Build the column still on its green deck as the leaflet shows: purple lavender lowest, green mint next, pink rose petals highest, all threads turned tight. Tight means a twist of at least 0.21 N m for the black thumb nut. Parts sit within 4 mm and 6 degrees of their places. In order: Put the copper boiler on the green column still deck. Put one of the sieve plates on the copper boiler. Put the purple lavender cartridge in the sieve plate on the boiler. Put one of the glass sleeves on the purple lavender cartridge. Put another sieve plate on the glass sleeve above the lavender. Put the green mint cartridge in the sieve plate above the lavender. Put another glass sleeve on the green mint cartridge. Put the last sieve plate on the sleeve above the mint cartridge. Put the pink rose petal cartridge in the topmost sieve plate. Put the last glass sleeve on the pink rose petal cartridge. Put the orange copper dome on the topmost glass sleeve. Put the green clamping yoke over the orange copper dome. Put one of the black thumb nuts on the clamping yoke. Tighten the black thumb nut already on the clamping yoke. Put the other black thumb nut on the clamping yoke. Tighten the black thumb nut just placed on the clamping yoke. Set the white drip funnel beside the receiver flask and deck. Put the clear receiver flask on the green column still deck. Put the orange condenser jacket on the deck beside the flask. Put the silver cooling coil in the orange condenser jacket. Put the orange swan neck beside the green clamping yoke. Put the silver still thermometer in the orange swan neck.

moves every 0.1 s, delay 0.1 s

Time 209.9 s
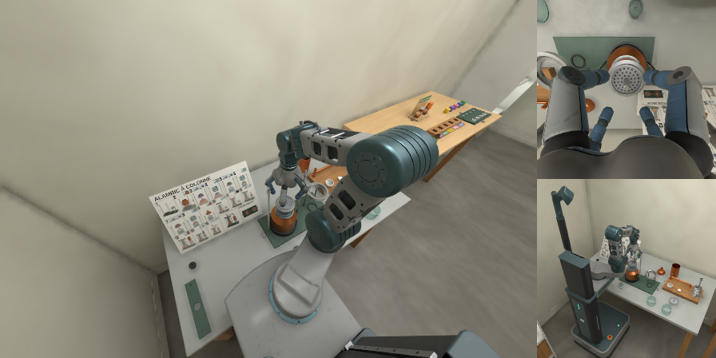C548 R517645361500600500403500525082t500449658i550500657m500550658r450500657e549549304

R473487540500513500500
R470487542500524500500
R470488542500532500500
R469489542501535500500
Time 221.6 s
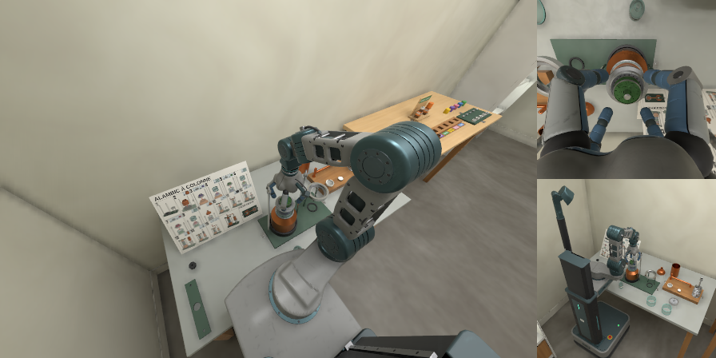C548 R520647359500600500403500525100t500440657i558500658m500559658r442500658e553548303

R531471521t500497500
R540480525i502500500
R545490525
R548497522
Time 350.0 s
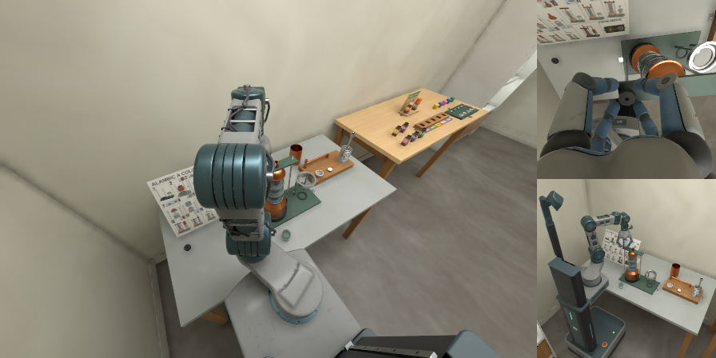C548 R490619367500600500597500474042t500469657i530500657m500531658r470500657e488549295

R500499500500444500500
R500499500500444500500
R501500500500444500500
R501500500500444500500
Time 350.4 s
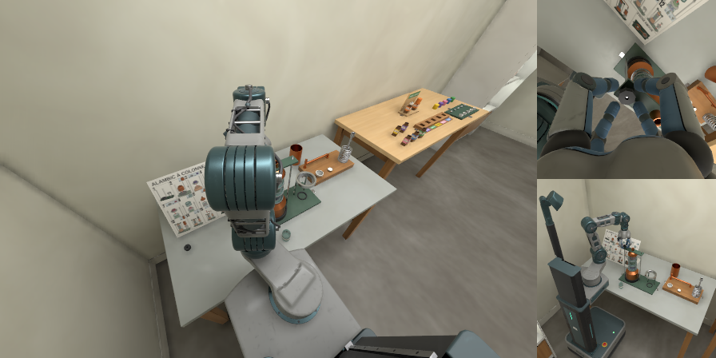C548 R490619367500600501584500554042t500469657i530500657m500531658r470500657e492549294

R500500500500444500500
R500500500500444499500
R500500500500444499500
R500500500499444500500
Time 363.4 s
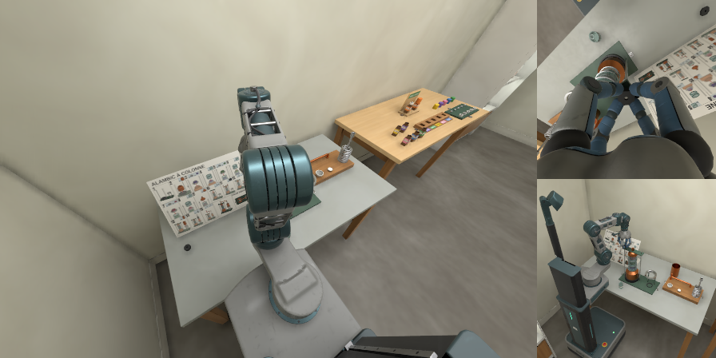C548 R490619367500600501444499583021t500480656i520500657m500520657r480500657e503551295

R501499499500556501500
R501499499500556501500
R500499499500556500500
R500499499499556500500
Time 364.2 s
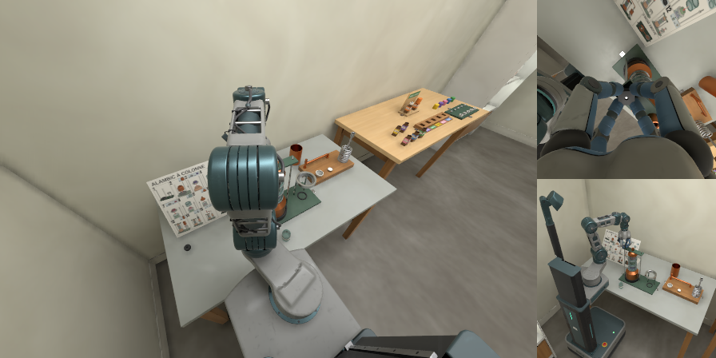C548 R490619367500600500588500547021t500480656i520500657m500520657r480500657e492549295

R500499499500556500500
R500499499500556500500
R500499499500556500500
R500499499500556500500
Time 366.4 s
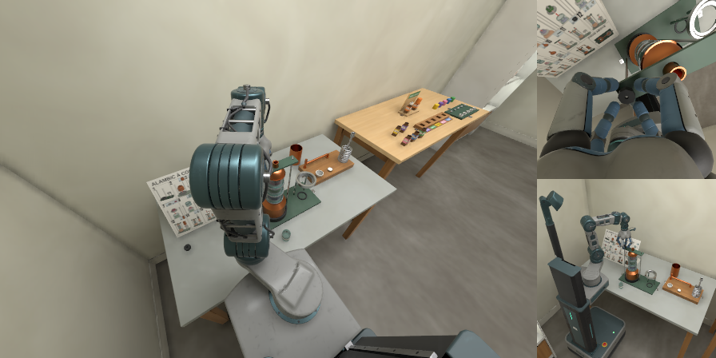C548 R490619367500600500578500437042t500469657i531500657m500530657r469500657e487549295

R501500500500444500500
R500500500500444500500
R500500500500444500500
R500500500500444500500
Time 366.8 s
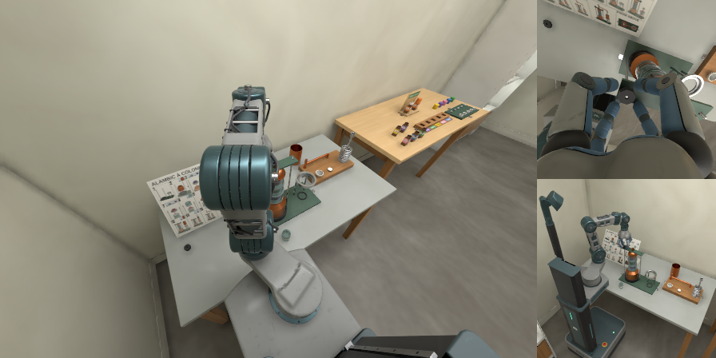C548 R490619367500600501596500526042t500469657i531500657m500530657r469500657e491549294

R500500500500444500500
R500500500500444500500
R500500500500444500500e507500502
R500500500500444500500
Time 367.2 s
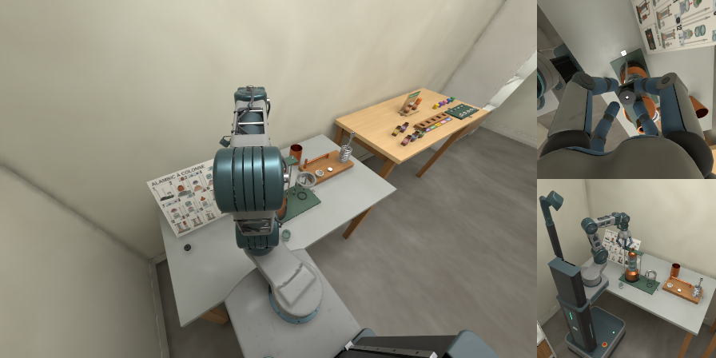C548 R490619367500600501554499584042t500469657i531500657m500530657r469500657e494550294

R500500500500445499500
R501500500499445499500
R500500501499444500500
R500500501500444500500
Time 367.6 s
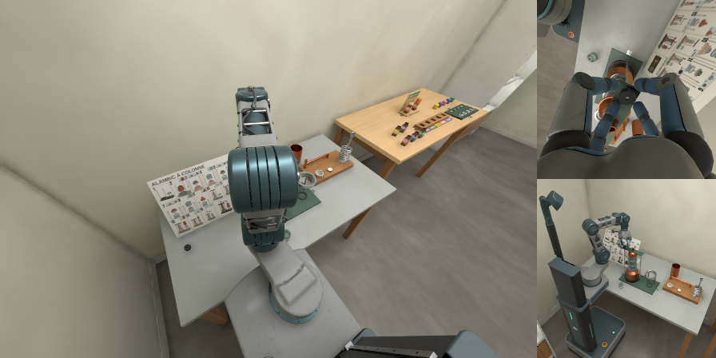C548 R490619367500600500474500597042t500469657i531500657m500530657r469500657e499550295

R500500500500444500500
R500500499500444500500
R500500500500444500500
R500500500500444500500
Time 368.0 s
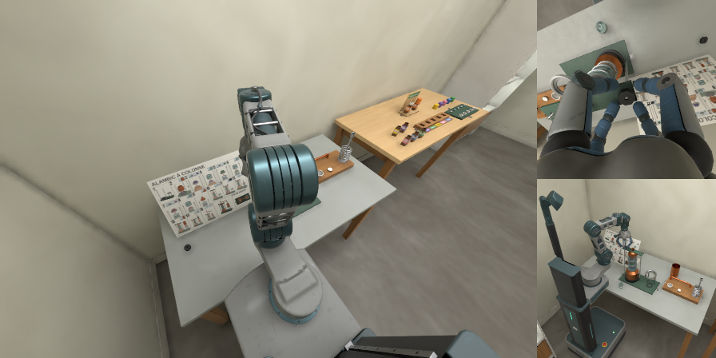C548 R490619367500600500411500545042t500469657i531500657m500530657r469500657e505551296

R500500500500444500500
R500500500500445500500
R500500500500445500500
R500500500500444500500e513501505
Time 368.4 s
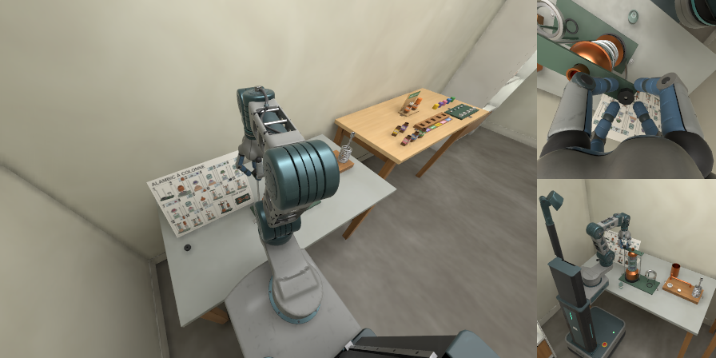C548 R490619367500600500406500465042t500469657i531500657m500530657r469500657e512551298

R501500500500444500500
R500499500500450500500
R500499500500470500500
R500500500
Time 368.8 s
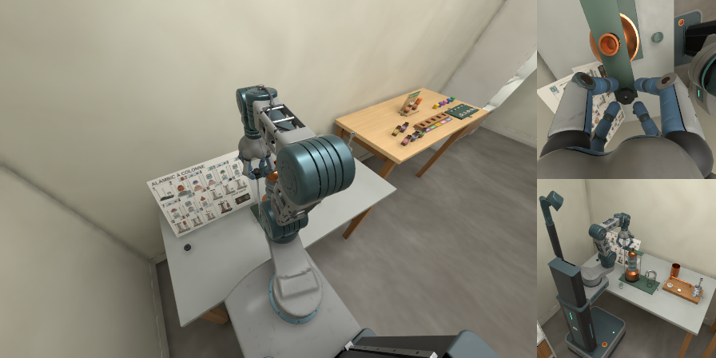C548 R490619367500600500456500410042t500469657i531500657m500530657r469500657e518551300

R500500500500499500500
hold
hold
Rt500506500i493500500m500494500r507500500
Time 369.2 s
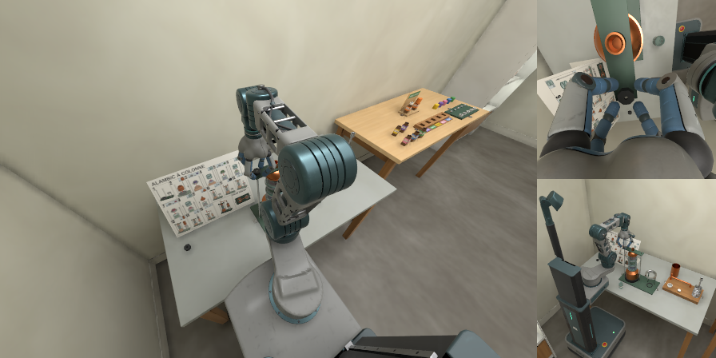C548 R490619367500600500460500409042t500469657i531500657m500530657r469500657e519551301

Rt500511500i488500500m500489500r511500500
Rt500511500m500489500r511500500
Rt500503499i493500498m500494498r507500498
Rt500511494i481500489m500482490r520500489
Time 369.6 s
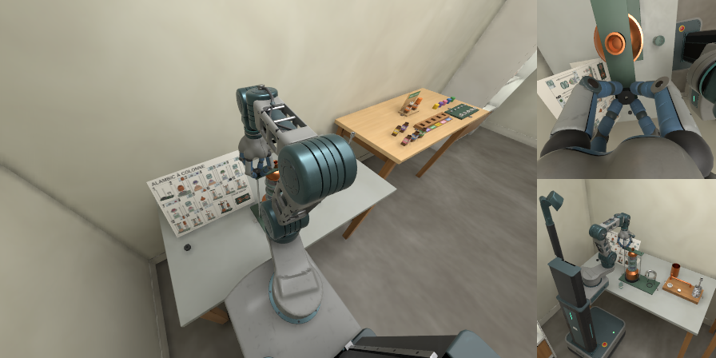C548 R490619367500600500459500409025t500478658i521500658m500522658r477500658e519551301

Rt500518489i471500481m500472482r529500481
R500500500500505500500i473500483m500474484r528500483
R500499500501523500500t500519490i471500481m500472482r530500481
R500499500501542500500i470500481m500471482r531500480
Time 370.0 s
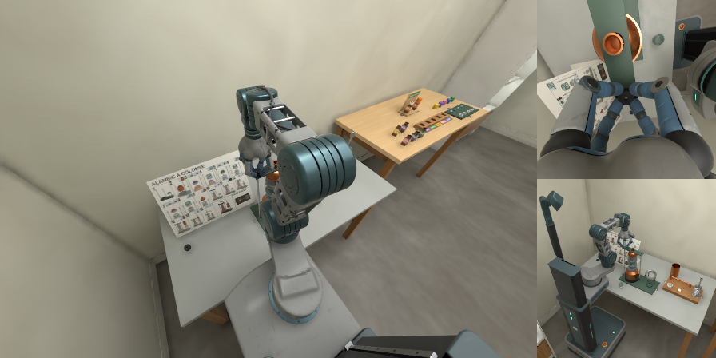C548 R490619367500600500453500412022t500479656i520500656m500520656r479500657e519551301

R500499500500551500500t500520489i468500479m500469480r533500478
R500499500500553500500t500523486i465500475m500465476r537500474
R500499500500553500500t500525484i461500471m500462472r540500470
R500499500500552500500i461500470m500462471e481499495
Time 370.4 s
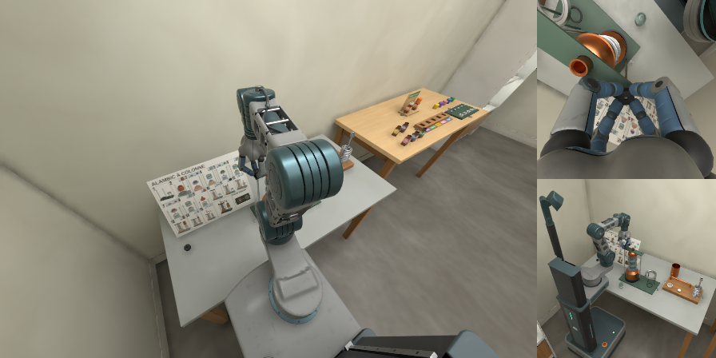C548 R490619367500600501405500467021t500480655i519500656m500520656r479500656e514551298

R500499500500552500500
R500499500500553500500
R501499500500552500500
R501499500500552500500
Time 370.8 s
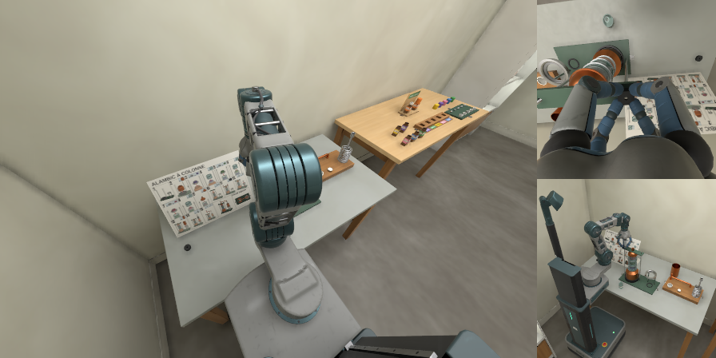C548 R490619367500600500414500552021t500480655i519500656m500520656r479500656e505551296

R501499500500552500500
R501499500500553500500
R501499499500553500500
R501499499500552500500
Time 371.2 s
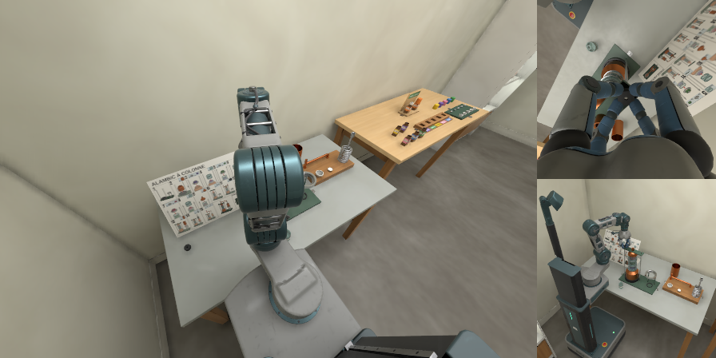C548 R490619367500600501467499594021t500480655i519500656m500520656r480500656e501550295

R501499499500552500500
R501499499500549500500
R501499499500539501500
R501499499500528501500
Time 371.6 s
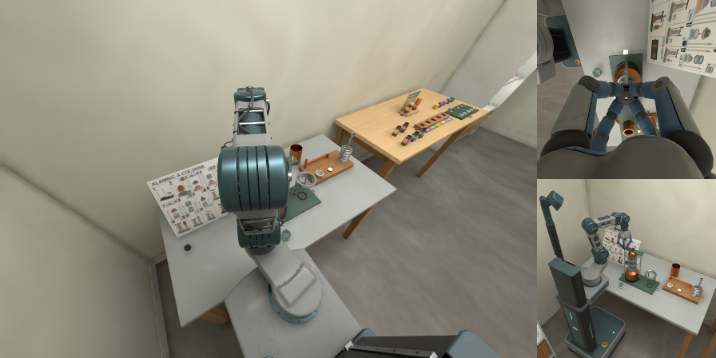C548 R490619367500600501538499592021t500480655i519500656m500520656r480500656e496550295

R501499499499522500500
R501499499499522500500
R501499499500522500500
R501499499500521500500
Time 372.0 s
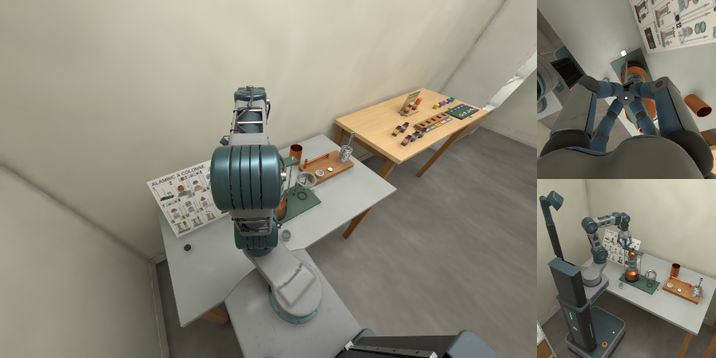C548 R490619367500600500568500573021t500480655i519500656m500520656r480500656e493550295

R501499499500521500500
R500499499500522500500
R500499499500522500500
R500499499500522500500
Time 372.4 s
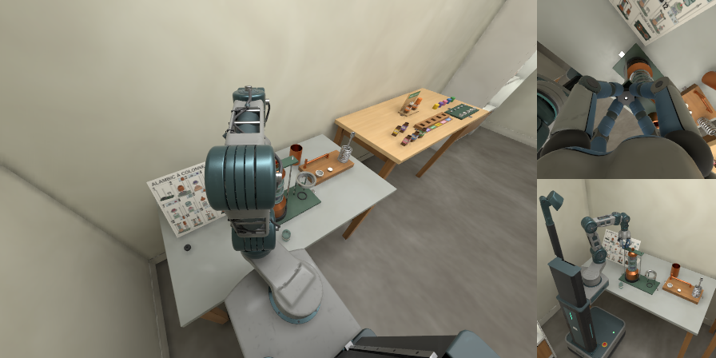C548 R490619367500600501588499547021t500480655i519500656m500520656r480500656e492549295

R500499499500522501500t500524485r540499469
R500499499500522501500
R500499499500521500500
R500499499500521500500
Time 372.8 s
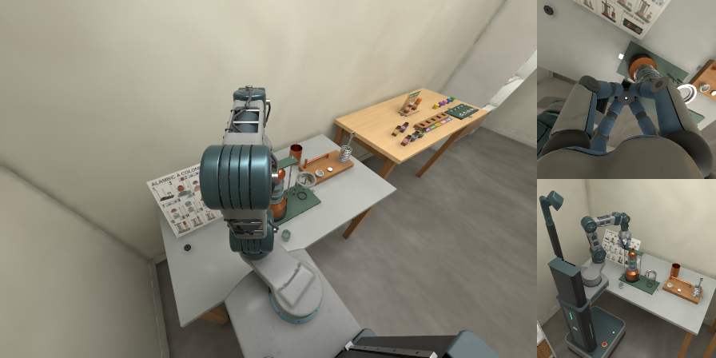C548 R490620367500600501599500516021t500480655i519500656m500520656r480500656e490549295

R500499499500522500500
R500499499500522500500
R500499499500522500500
R500499499500522500500
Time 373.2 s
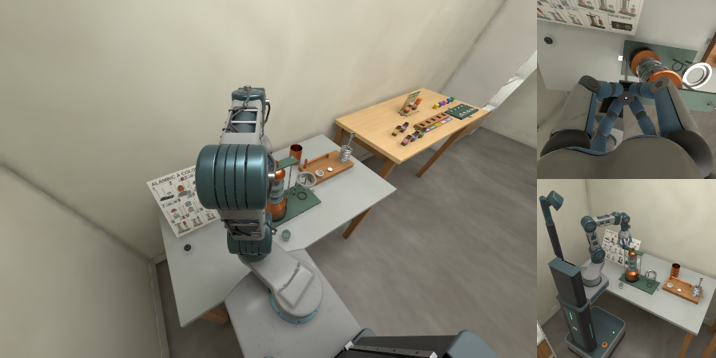C548 R490620367500600501599500484021t500480655i519500656m500520656r480500656e489549295

R500499499500522500500
R500499499500521501500
R500499499500516501500
R500499499500511500500
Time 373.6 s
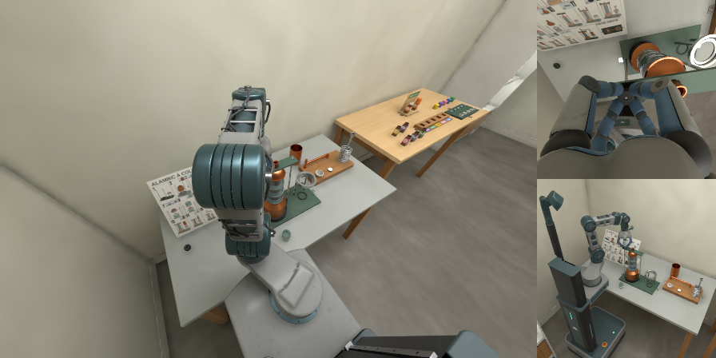C548 R490620367500600500589500455021t500480655i519500656m500519656r480500656e488549295

R500499499500508500500
R500500500500498500500
hold
hold
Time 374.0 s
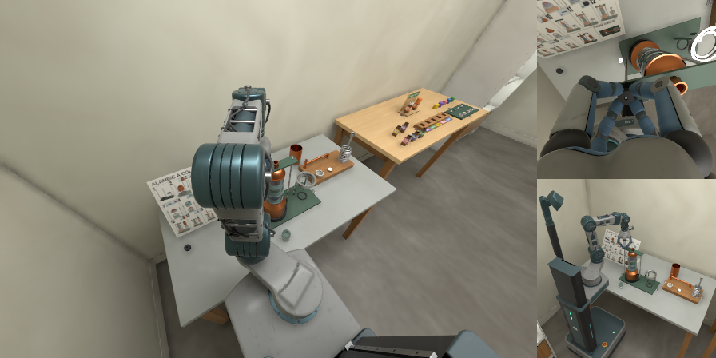C548 R490620367500600500588500452021t500480655i519500656m500519656r480500656e488549295

hold
hold
R500500499500505500500
R500500499500509500500
hold
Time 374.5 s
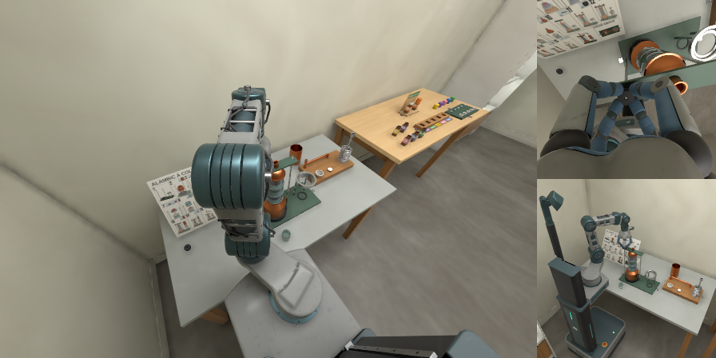C548 R490620367500600500586500449021t500480655i519500656m500519656r480500656e488549295

R500500500500503500500
Rt500524486i461499470m499462472r540499469
Ri461499470r541499469
Rt500519490i469499479m500470481r533499478
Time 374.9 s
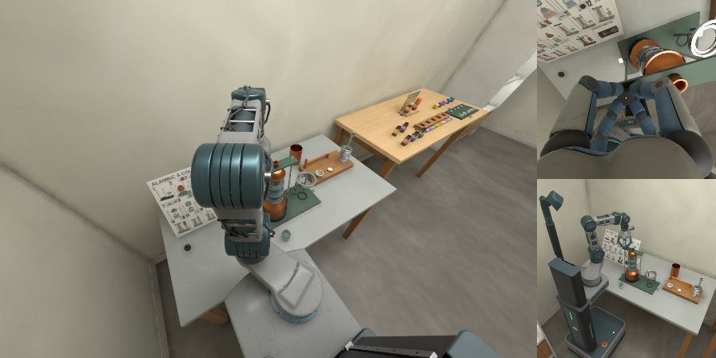C548 R490620367500600500584500446021t500479655i520500656m500520656r479500656e488549295

R500499500t500507497i488500494m500489495r512500494
R500498500t500499500i501500500m500501500r499500500
Rt500497500i503500500m500503500r497500500
Rt500495500i505500500m500505500r495500500
Rt500492500i510500500m500509500r492500500
Rt500493501r492500500
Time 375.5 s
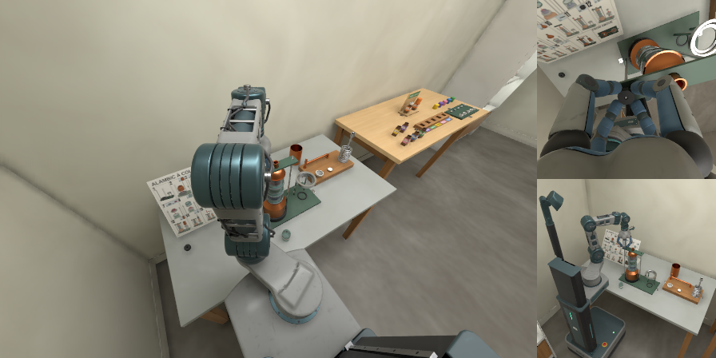C548 R490619367500600500584500445030t500475656i524500657m500524656r475500657e488549295

Ri506500501m500506501r495500501
R500498499t500493501i508500501m500508501r492500501
R500491499t500490501i510500501m500510501r490500501
R498485499500498500500i508500500
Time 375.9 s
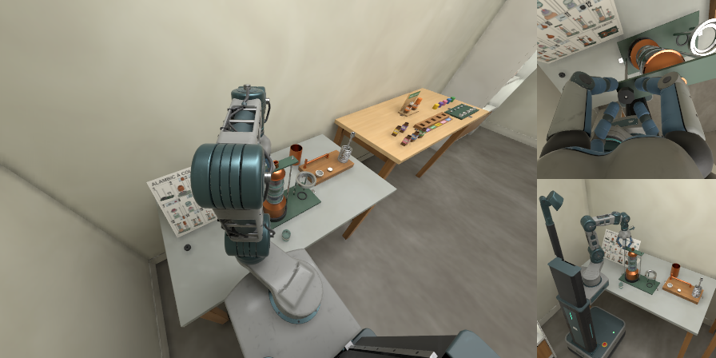C548 R490618367500600500584500445049t500466657i534500658m500533657r466500658e488549295

R489488497500493500500r495500500
R478495492500488500500
R465500487500481500500
R456504484500476500500
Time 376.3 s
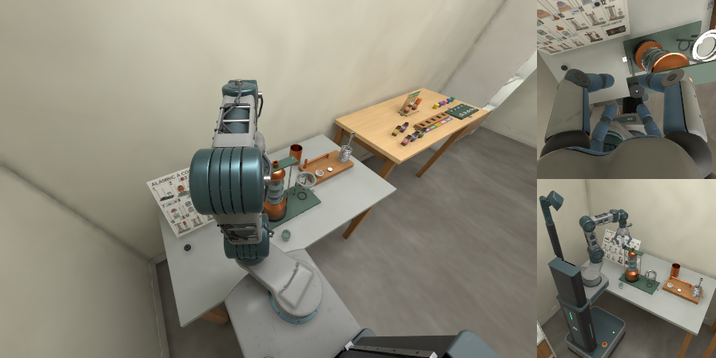C548 R484614364500600501590500457062t500460657i540500657m500540658r460500658e488549293

R452507483500473500500
R455509483499474501500
R472506489499484501500
R491502496500494501500
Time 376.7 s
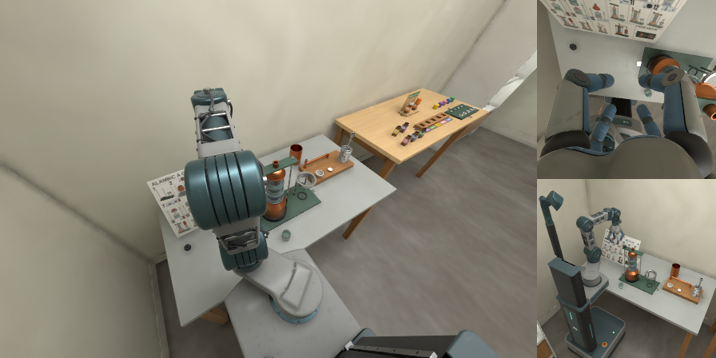C548 R465617357500600500600500492062t500459657i540500657m500540658r459500658e487549289

hold
hold
hold
hold
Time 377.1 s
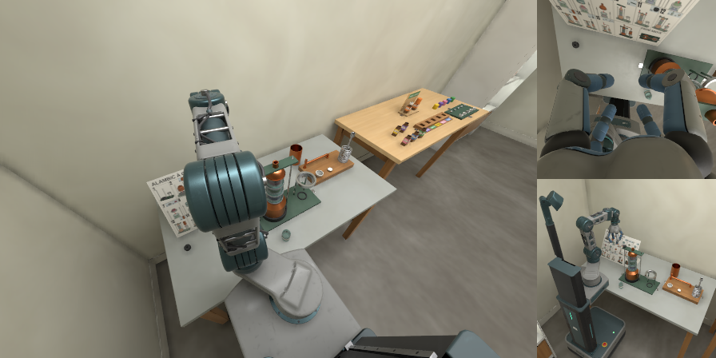C548 R464617357500600500600500495062t500459657i540500657m500540658r459500658e487549288

R501500501
hold
hold
hold
hold
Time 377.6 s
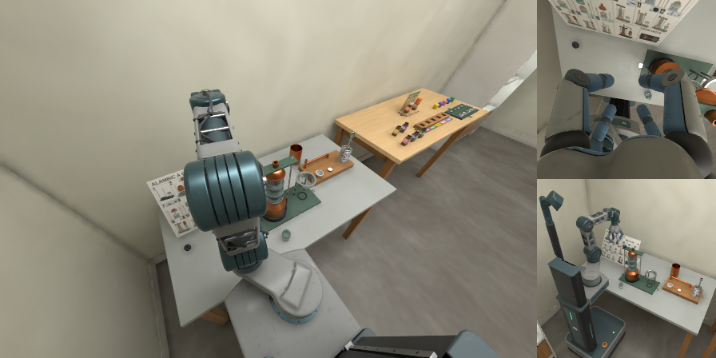C548 R464618357500600500600501495062t500459657i540500657m500540658r459500658e487549289

R499501502500499500500
R496503504500497500500
R491506506500494500500
R486510508500490500500
R481514511500487500500e500499519
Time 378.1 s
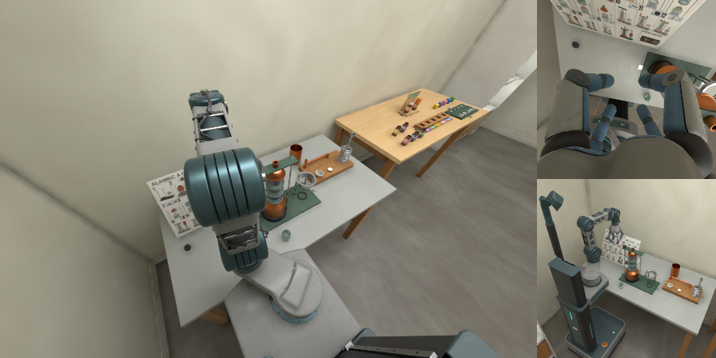C548 R462619359500600500600500499062t500459657i540500657m500540658r459500658e486549291

R477517512500484500500e500499524
R473521512500480500500e497500526
R467525511500478501500e493501528
R463529508500476501500e490502530
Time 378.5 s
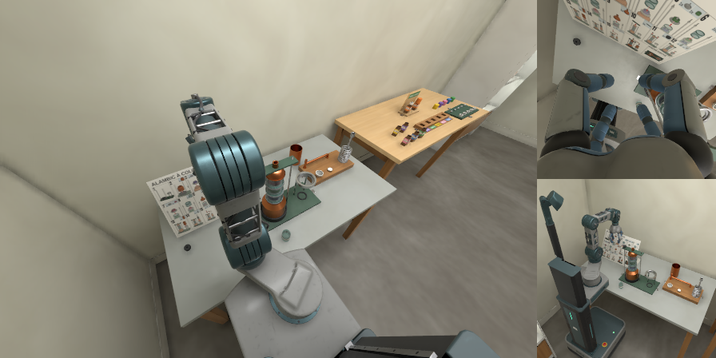C548 R452626364500600500597500523062t500459657i540500657m500540658r459500658e485548301

R461532505500474501500e488503530
R459535500501472501500e485505529
R458538494501470501500e483507527
R459540489500469501500e480509524
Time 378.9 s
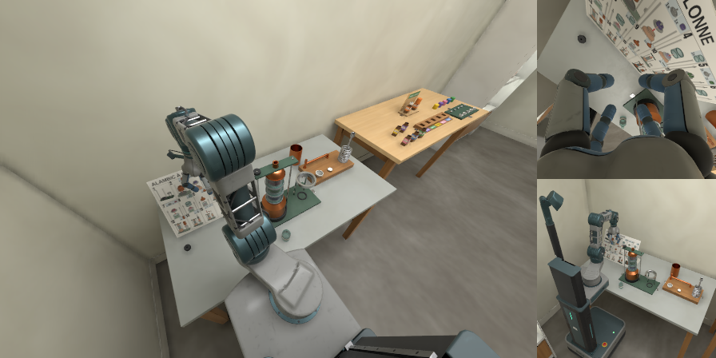C548 R436640366501600499582500558062t500459657i540500657m500540658r459500658e479550314

R462541483500469501500e478511520
R464542477500470502500e477512516
R468543472500470502500e477513511
R473542469500471501500e477515507
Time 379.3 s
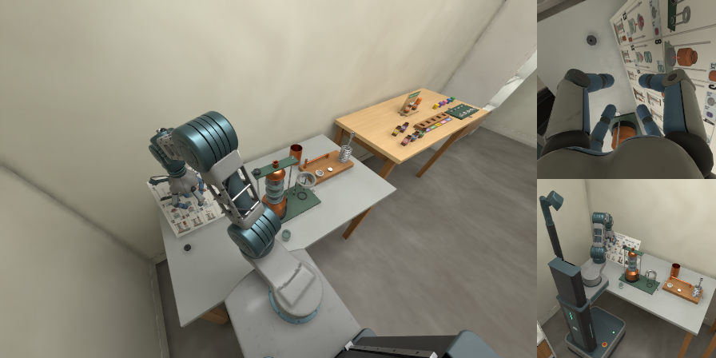C548 R419657359501600499548500588062t500459657i540500657m500540658r459500658e469555323

R479541467500472501500e479516503
R484539466500474501500e481516500
R489536466500476501500e483515497
R493532468500478501500e485514494
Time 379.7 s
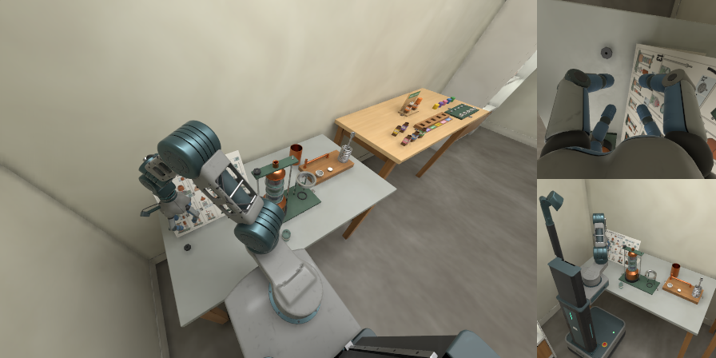C548 R409675345501600500509500600062t500459657i540500657m500540658r459500658e459562325

R496528471500481501500e488513493
R499523476500484501500e491512494
R500518481500488501500e495510495
R501513486500491500500
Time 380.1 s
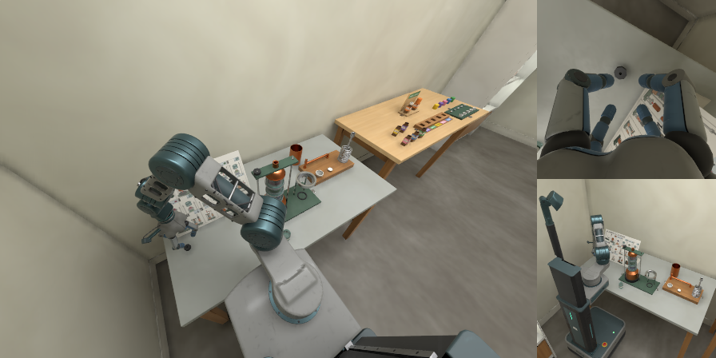C548 R407689332500600500477500597062t500459657i540500657m500540658r459500658e452569322

R501508491499494500500
R500504495
hold
hold
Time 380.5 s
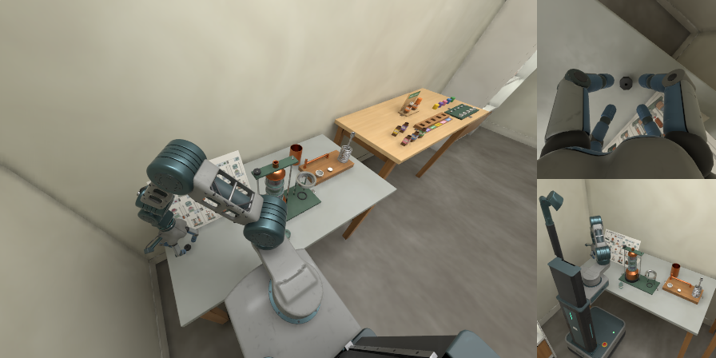C548 R407692328500600500470500596062t500459657i540500657m500540658r459500658e451570321

hold
hold
R501513500t500505500i495500500m500495500r506500500
R501526500501500500500
R501530500t500505500i495500500m500495500
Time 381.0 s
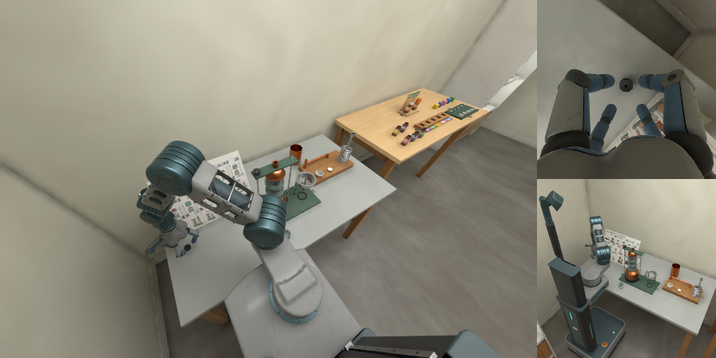C548 R407696328500600500471500596057t500462658i538500657m500538658r462500658e450571321

R501525500t500506498i491500497m500490497r510500497
R501514500t500501500i499500500m500499500r502500500
Rr499500500
hold
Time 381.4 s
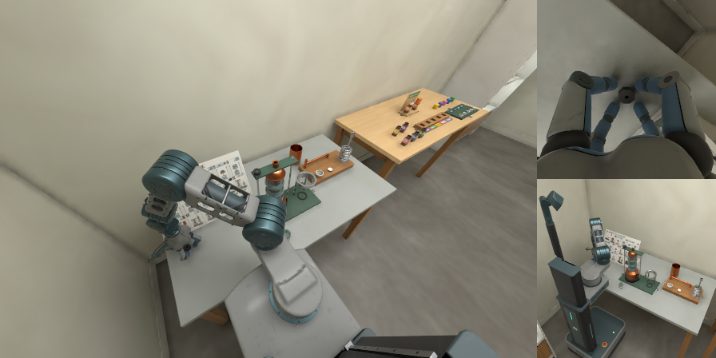C548 R408704328500600500471500596046t500467657i532500656m500532657r469500657e445578321

hold
R500500500
hold
hold
R499500499
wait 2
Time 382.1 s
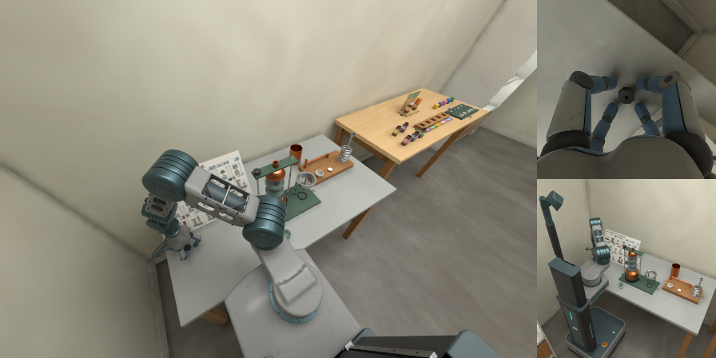C548 R407704328500600500471500596050t500466657i534500657m500534657r466500657e445578321

hold
Rt500512500i489500500m500488500r511500500
hold
Rt500512500i488500500m500488500r512500500
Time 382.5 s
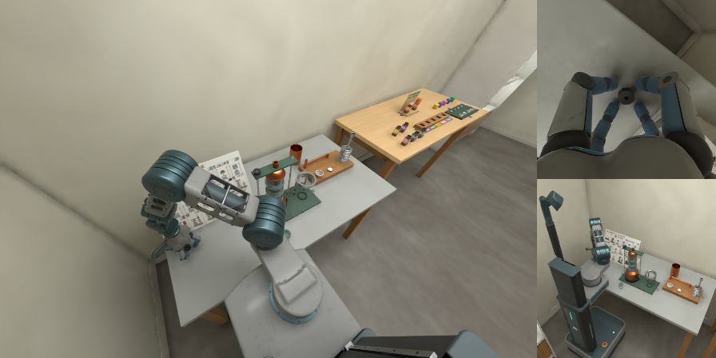C548 R407704328500600500471500596039t500471658i530500658m500529658r470500658e445578321

Rt500503498i495500498m500495498r505500498
Rt500513494i481500491m500481491r519500491
Rt500522488i468500481m500467480r532500481
Rt500528483i461500472m500459471r540500472
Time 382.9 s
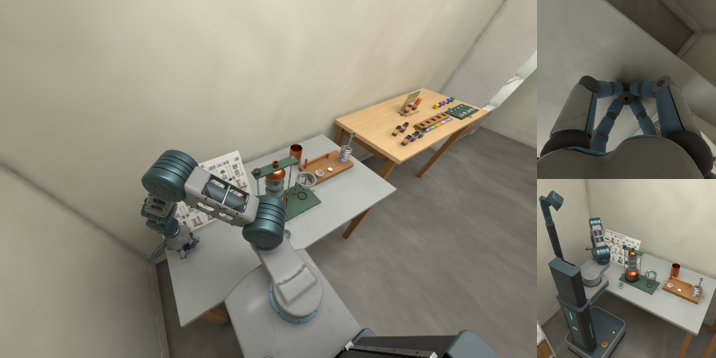C548 R407704328500600500471500596022t500480656i520500656m500521656r479500656e445578321

Rt500522487i468500479m500466477r533500478
R501495501t500519490i472500483m500470482r528500483
R503487502499498500500
R508477506499494500500
R514470512500490500500
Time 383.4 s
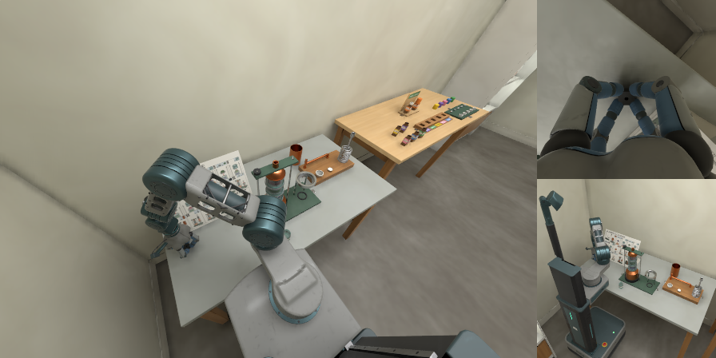C548 R408702328500600500469500595021t500480656i520500656m500520656r479500656e446576322

R520464516500486500500t500520489i470500481m500468479r531500481
R525460520500484500500t500523487i467500477m500464476r534500477
R528459522500483500500t500526484i463500473m500461471r538500473
R528459524500483499500t500527483i462500471m500459469r539500471
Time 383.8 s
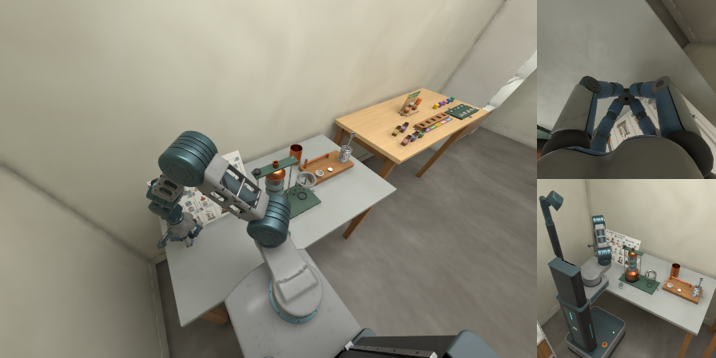C548 R417684336499600500449499586021t500480656i520500655m500520656r480500656e465562325

R528460524500483499500
R529460524500483499500
R530460524500483499500
R530461525500483499500
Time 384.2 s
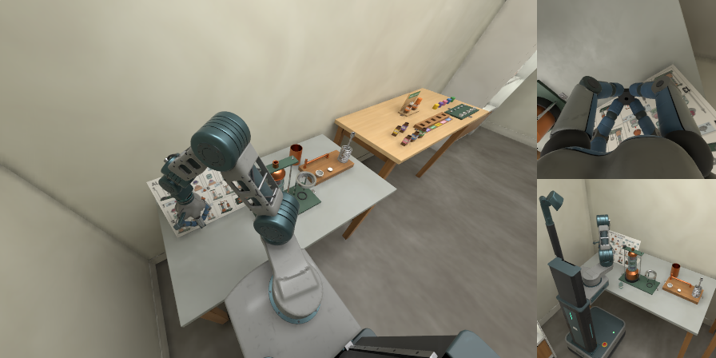C548 R428669345499600500431499573021t500481655i519500655m500520656r480500656e479556327

R530462525500483499500
R530462526500483499500
R530463526500483499500
R531464527500482499500
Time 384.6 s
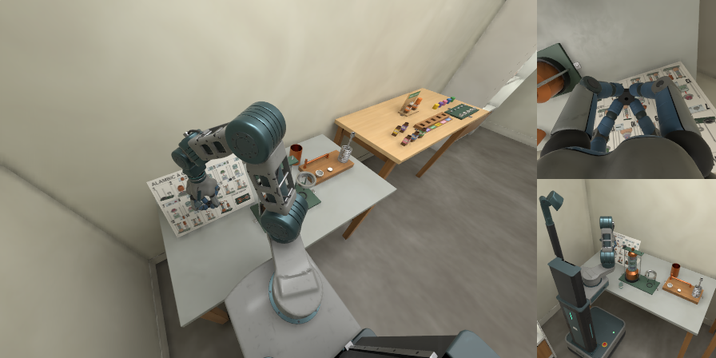C548 R441652356499600500415499553021t500481655i519500655m500520656r480500656e497551326

R532465528500482499500
R533466528500483499500
R534468529500483499500
R535470529500483499500
